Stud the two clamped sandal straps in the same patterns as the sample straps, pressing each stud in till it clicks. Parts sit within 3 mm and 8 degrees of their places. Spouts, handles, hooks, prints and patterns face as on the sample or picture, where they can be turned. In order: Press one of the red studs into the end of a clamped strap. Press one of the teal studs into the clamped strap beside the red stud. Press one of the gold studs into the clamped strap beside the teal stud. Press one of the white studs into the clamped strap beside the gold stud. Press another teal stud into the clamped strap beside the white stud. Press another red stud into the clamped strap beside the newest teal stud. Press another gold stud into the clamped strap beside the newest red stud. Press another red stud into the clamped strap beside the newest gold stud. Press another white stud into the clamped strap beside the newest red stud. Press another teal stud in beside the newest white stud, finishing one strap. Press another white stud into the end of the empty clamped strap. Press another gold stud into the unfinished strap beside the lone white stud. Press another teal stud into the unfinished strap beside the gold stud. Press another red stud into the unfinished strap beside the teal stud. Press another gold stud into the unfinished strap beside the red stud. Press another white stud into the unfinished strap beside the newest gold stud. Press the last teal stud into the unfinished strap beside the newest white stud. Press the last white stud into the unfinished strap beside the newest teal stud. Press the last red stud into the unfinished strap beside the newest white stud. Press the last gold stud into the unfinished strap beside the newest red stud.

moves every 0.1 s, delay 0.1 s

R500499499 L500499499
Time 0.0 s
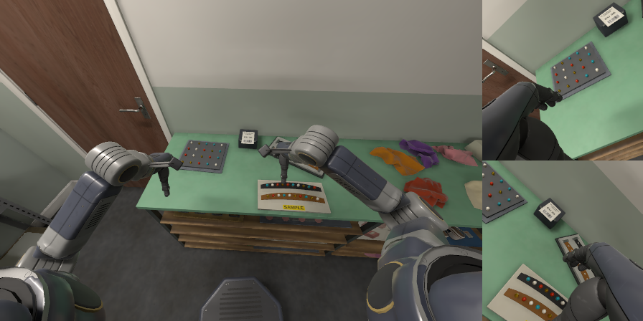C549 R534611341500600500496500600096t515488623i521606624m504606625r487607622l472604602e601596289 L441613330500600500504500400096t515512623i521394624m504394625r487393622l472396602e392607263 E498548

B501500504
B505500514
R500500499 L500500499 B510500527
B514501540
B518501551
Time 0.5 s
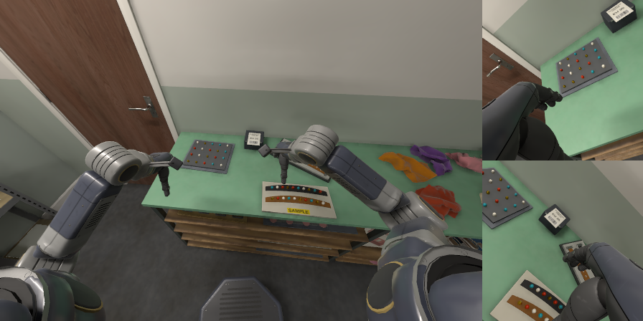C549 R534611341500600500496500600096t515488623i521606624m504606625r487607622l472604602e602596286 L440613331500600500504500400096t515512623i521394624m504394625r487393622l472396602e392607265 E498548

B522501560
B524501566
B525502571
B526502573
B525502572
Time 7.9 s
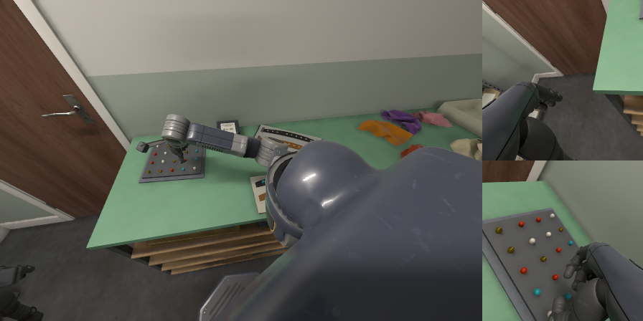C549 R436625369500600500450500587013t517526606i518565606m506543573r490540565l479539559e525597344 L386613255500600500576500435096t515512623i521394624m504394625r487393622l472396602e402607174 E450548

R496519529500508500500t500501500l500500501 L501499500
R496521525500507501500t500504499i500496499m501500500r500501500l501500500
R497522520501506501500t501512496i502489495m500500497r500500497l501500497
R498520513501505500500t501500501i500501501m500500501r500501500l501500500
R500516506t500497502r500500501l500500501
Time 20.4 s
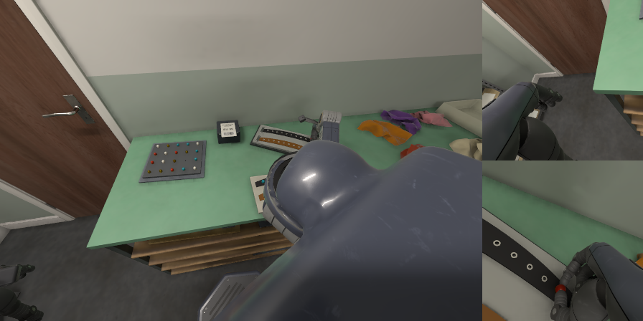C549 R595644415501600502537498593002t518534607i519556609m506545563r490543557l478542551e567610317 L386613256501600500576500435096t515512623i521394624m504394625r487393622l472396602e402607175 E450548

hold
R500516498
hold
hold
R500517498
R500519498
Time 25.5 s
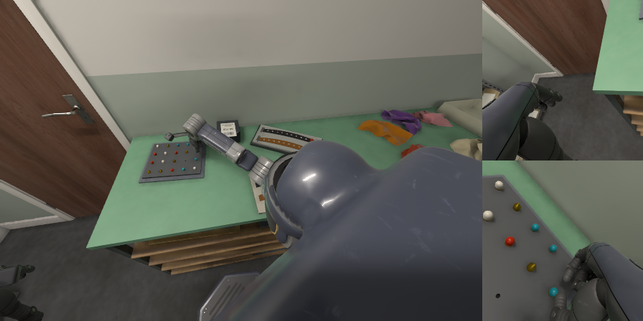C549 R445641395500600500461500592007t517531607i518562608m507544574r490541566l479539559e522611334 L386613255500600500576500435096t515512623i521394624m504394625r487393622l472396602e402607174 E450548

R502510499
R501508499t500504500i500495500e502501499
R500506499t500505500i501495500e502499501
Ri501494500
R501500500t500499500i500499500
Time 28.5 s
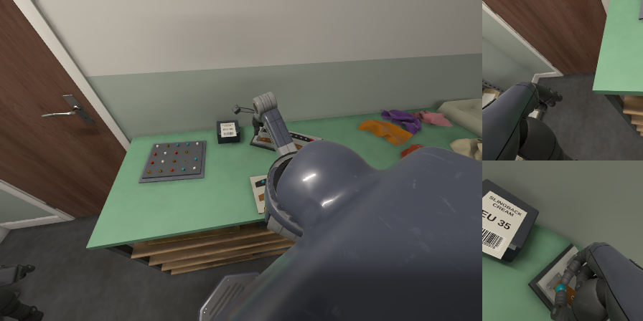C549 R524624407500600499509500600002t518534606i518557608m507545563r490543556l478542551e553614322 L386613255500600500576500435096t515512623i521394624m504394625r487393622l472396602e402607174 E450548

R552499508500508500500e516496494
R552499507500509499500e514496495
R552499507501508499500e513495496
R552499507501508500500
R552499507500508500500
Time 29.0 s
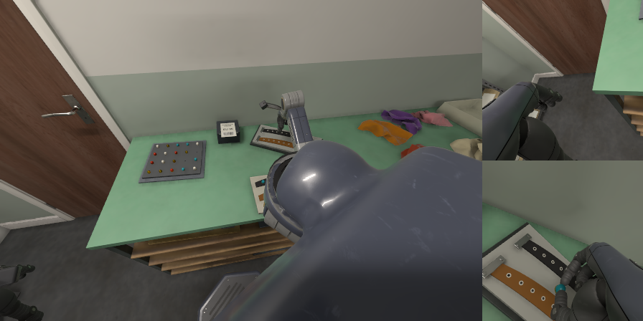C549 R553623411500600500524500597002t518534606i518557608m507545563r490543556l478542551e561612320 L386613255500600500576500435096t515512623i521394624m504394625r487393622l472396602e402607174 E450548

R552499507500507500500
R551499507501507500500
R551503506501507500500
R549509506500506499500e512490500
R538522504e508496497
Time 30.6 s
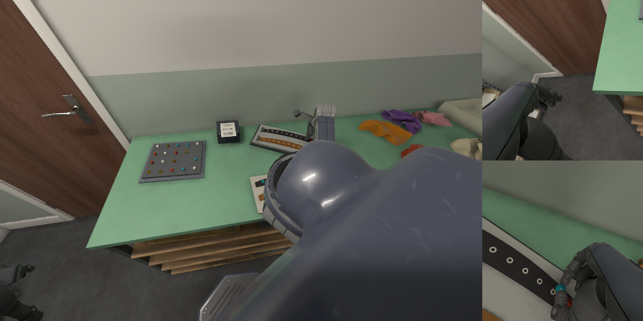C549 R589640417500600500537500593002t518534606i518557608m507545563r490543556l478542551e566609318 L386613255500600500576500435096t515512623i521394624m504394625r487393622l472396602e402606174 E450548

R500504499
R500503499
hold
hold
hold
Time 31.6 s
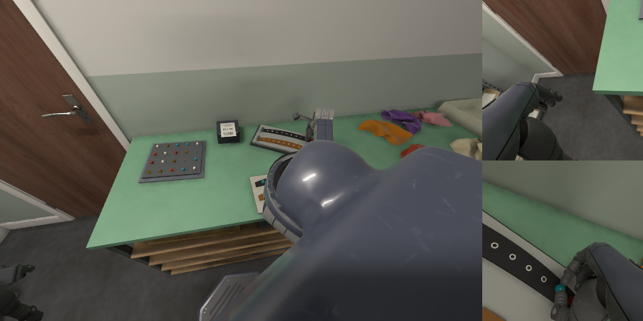C549 R589643417500600500537500593002t518534607i518557608m507545563r490543557l478542552e565610318 L386613256500600500576500435096t515512623i521394624m504394625r487393622l472396602e402607174 E450548

R500507499
R500509499
R500512499
R500515499
R500517499
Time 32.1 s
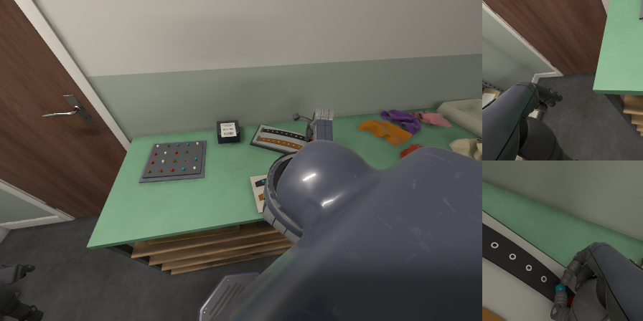C549 R589643418500600501537498593002t518534606i518557608m507545563r490543556l478542551e565610319 L386613256500600500576500435096t515512623i521394624m504394625r487393622l472396602e402607175 E450548

hold
hold
R500511500t502518490i504483490
R500506500t500506497i501494497
R500502500t500499500i500501500
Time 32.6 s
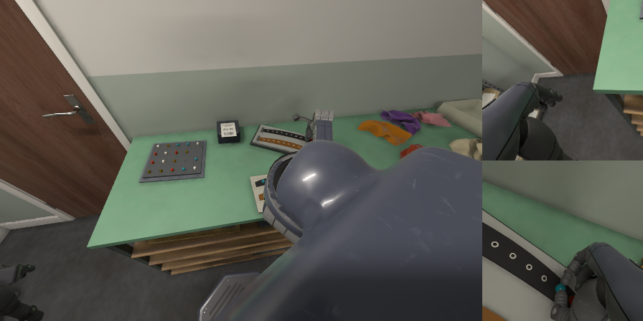C549 R589643418500600501537499593002t518534606i518557608m507545563r490543556l478542551e565610319 L386613256500600500576500435096t515512623i521394624m504394625r487393622l472396602e402607175 E450548

R500497500t500498500i500502500
R499489500t500496500i499504500
R499478499
R495466497500498500500t500499500i499504500m500499503r500499502l500499501e508489503
R488459496500495500500t500501500i500502500m500499507r500500504l501497503
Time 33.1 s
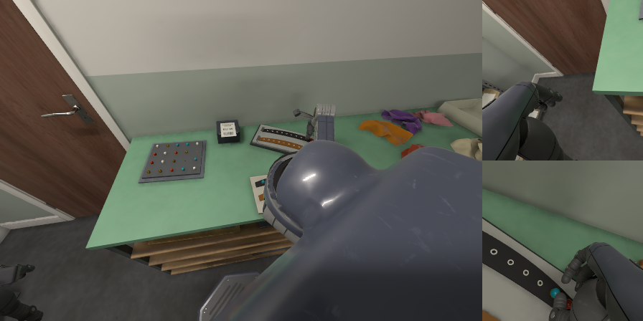C549 R588635417500600500536500593008t517530606i518561608m507545563r490543557l478541551e567607319 L386613255500600500576500435096t515512623i521394624m504394625r487393622l472396602e402606174 E450548

R474464494500494500500m500498507r500499504l500499504
R460475493500494500500m500500506l501499503
R451487492500494500500m500500505r500497504
R448495491499493500500r500498504l500501503
R448499491499493500500r500499505l500500503
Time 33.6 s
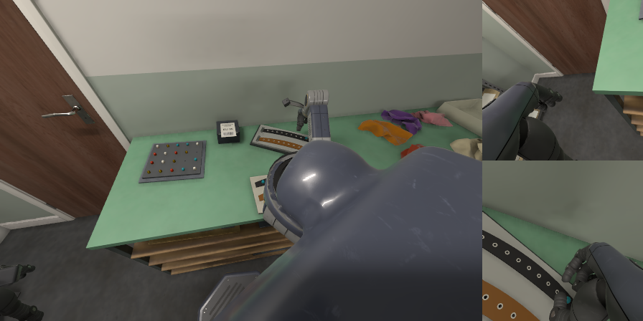C549 R563623413501600500523500597007t518531606i518562608m507543573r490540564l478540557e564609320 L386613255500600500576500435096t515512623i521394624m504394625r487393622l472396602e402607174 E450548

R448500491500492501500r500500502l500500503e490508500
R449500490500492501500r500500502
R449499490500492500500
R448499491500492500500l501500501
R448499492500492501500
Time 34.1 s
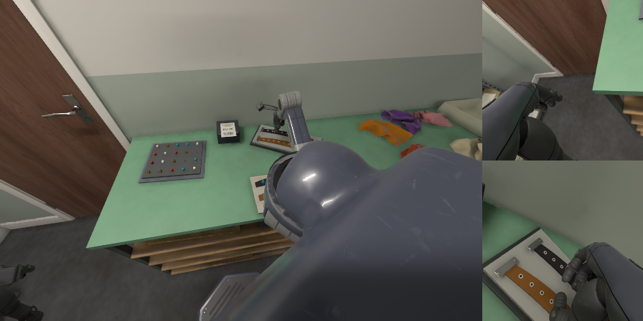C549 R534623409501600500508500600007t518531606i518562608m507543574r490540566l479539559e557613321 L386613255500600500576500435096t515512623i521394624m504394625r487393622l472396602e402607174 E450548

R448500491500492501500e488501507
R449499491500492500500
R449499491500492500500
R448499491500491500500
R449499491500492500500
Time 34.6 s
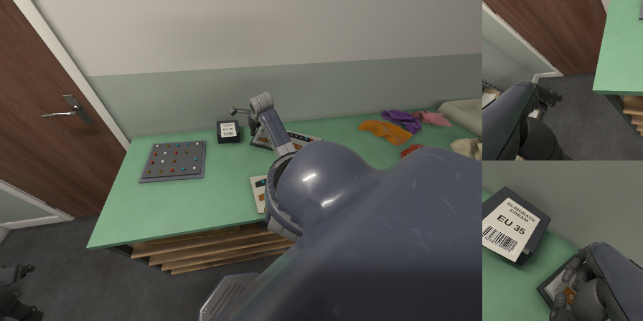C549 R504623404501600500492500600007t518531606i518562608m507543574r490540567l479539559e549614325 L386613255500600500576500435096t515512623i521394624m504394625r487393622l472396602e402607174 E450548

R449499491500492501500
R449499491500492501500e483494513
R449499491500492500500e482492514
R449499491500492500500e478492514
R448499491500493500500e475492513
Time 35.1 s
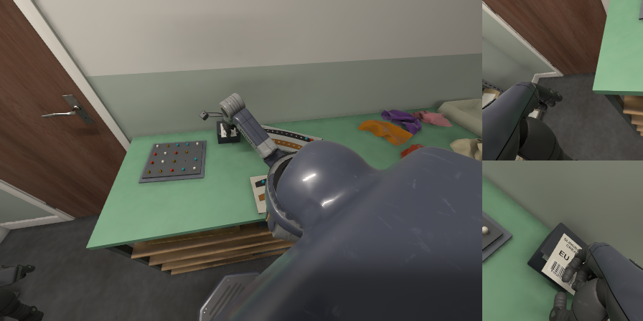C549 R478623400501600500478500598007t518531606i518562608m507543574r490540567l479539559e538611333 L386613255500600500576500435096t515512623i521394624m504394625r487393622l472396602e402607174 E450548

R449500491500493501500e474491512
R449499491500493501500e473490511
R449499491500493500500e471489511
R449500491500494500500e469489509
R450506491501494501500e470491505
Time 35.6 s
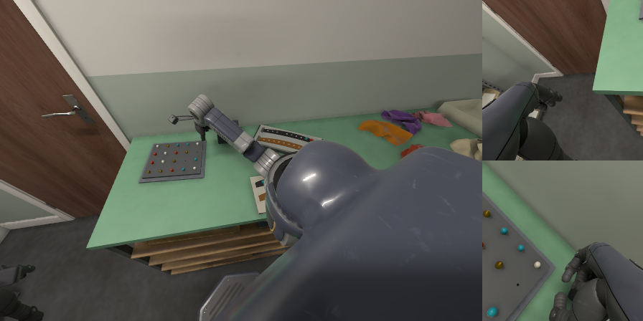C549 R446624395501600499465501594007t518531606i518562608m507543574r490540567l479539559e522605339 L386613255500600500576500435096t515512623i521394624m504394625r487393622l472396602e402607174 E450548

R454514492501495501500
R467527494500497500500
R480536496
R491532497
R498521499
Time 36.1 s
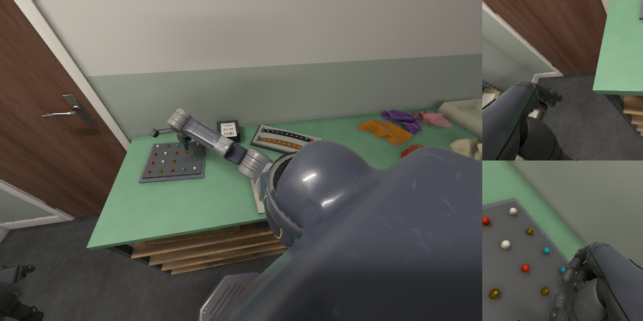C549 R433638393501600499461501592007t518531606i518562608m507543574r490540567l479539559e513606337 L386613255500600500576500435096t515512623i521394624m504394625r487393622l472396602e403607174 E450548

R500510499
hold
hold
hold
R501504501
R501509502
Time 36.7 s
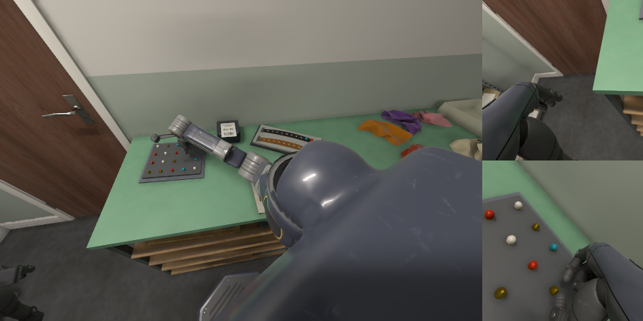C549 R432642393501600500461501592007t518531606i518562608m507543574r490540567l479539559e513607336 L386613255500600500576500435096t515512623i521394624m504394625r487393622l472396602e402607174 E450548

R501510500
R501509499t500504500i500496500
R500505500t500505500i500495500
R500502500i500495500
R501500499t500501500i501495500
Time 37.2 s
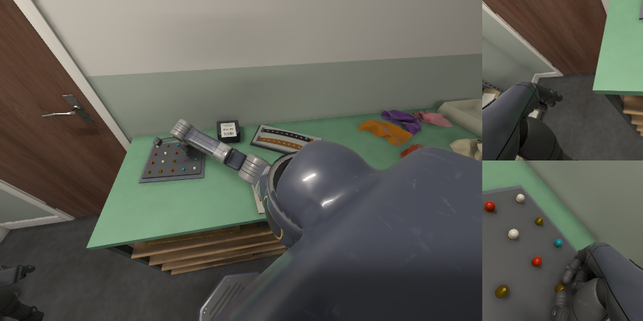C549 R432646394501600500461501592002t517534606i518559608m507543574r490540567l479539559e512608335 L386613255500600500576500435096t515512623i521394624m504394625r487393622l472396602e402607174 E450548

Rt500499499i500499499r500500499
Rt501502498i501497498m500500499r500500498l500500498
Rm500500497r500500497
Rt501504499i501496499r500500497l500500497
Rt500504499m500500497r500500497
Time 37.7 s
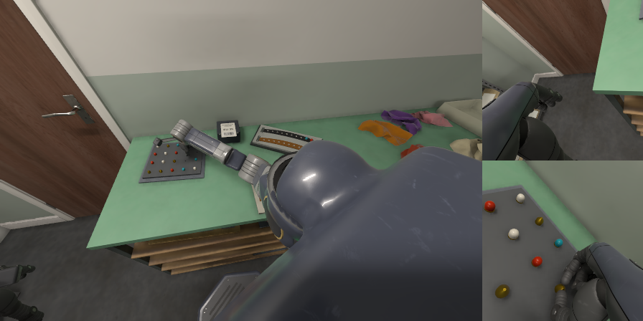C549 R432646394501600500461501592002t518534606i519557608m507543572r490540564l479539558e512608335 L386613255500600500576500435096t515512623i521394624m504394625r487393622l472396602e402607174 E450548

R501498500m500500497l500501498
R501491499r500501498
R501481499e501493506
R504468500500502501500e500488510
R510459502500505500500t501506497i501494497m500501498r499501498l500500498e500487510
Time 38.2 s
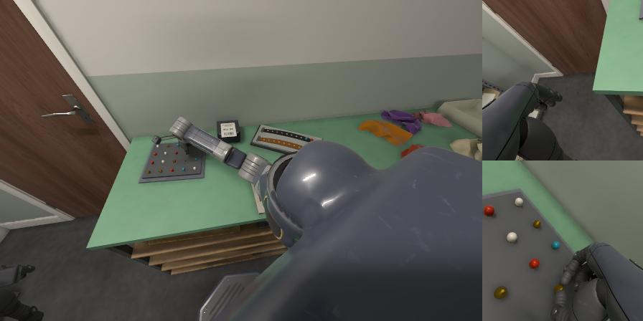C549 R433638394500600500462500593001t518534607i519557608m507543568r490541561l479541555e513606337 L386613255500600500576500435096t515512623i521394624m504394625r487393622l472396602e402607174 E450548

R521460503500506500500e506490509
R533467505500506500500t501508496i501493496m500500497r500501497l500501498e516495506
R544480507500506500500e523502501
R549492508500507500500m500501497r500501498l500501498e527507497
R551498509500507500500
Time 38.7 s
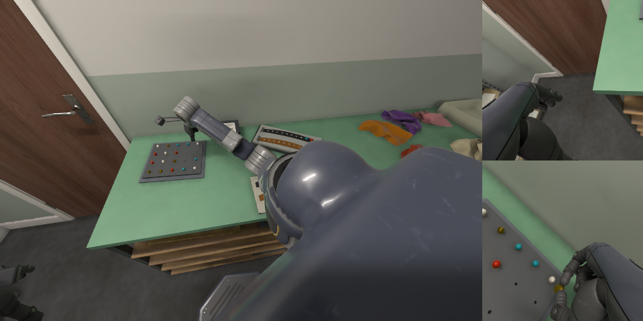C549 R452623397500600500474500597002t518534607i519557608m507544564r490542558l478542552e523605339 L386613255500600500576500435096t515512623i521394624m504394625r487393622l472396602e402607174 E450548

R551499509500507499500
R551500508500508499500
R551500507500508500500
R551499508499508500500
R551499509499508500500e523504491
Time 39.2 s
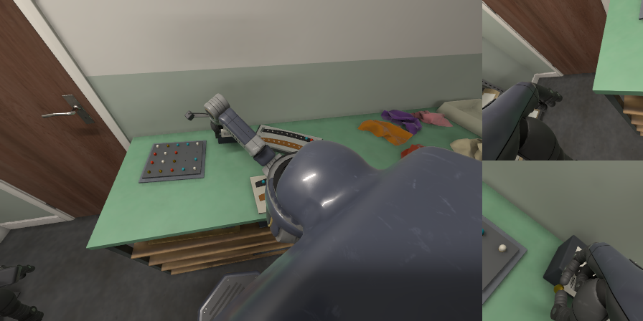C549 R478623401500600500487500599002t518534607i519557608m507545563r490542557l478542551e537611333 L386613255500600500576500435096t515512623i521394624m504394625r487393622l472396602e402607174 E450548

R551500508500508500500r500501499e523503491
R551500508500508499500
R550499508500508499500
R551499508500508500500
R551499508500508500500
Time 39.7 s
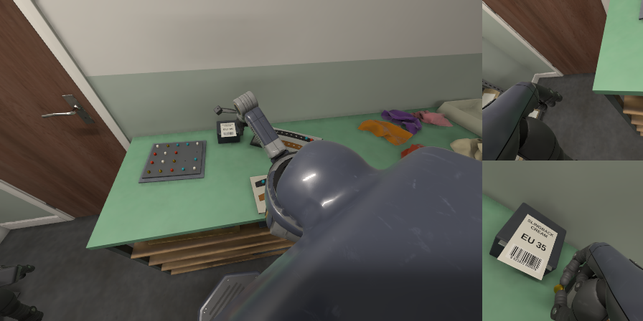C549 R506623407500600500503500600002t518534607i519557608m507545563r490543556l478542551e548613327 L386613255500600500576500435096t515512623i521394624m504394625r487393622l472396602e402607174 E450548

R551499508500508500500e517499492
R550500508500508500500e517497493
R551499508500508499500
R551499508501508499500
R551499508501508500500
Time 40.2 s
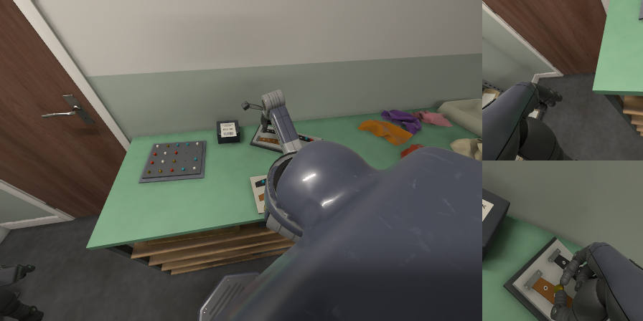C549 R537624412500600500520500598002t518534607i519557608m507545563r490543556l478542551e556612323 L386613255500600500576500435096t515512623i521394624m504394625r487393622l472396602e402607174 E450548

R551499508500507500500
R550499508500507500500
R550499507500507499500e514490499
R550500507501506499500e515489500
R550503507501506500500
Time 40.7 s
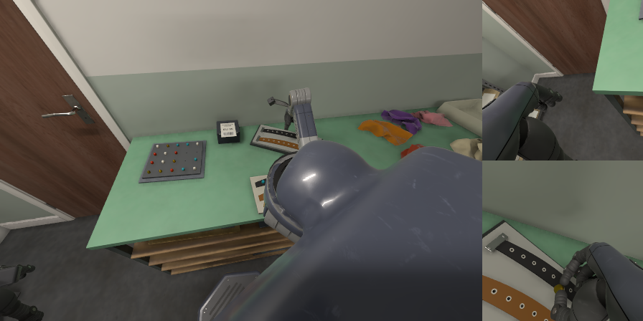C549 R565624417500600500532500595002t518534607i519557608m507545563r490543556l478542551e563607322 L386613255500600500576500435096t515512623i521394624m504394625r487393622l472396602e402607174 E450548

R547510507500506500500
R536521506
R525531503
R513529500
R504520499
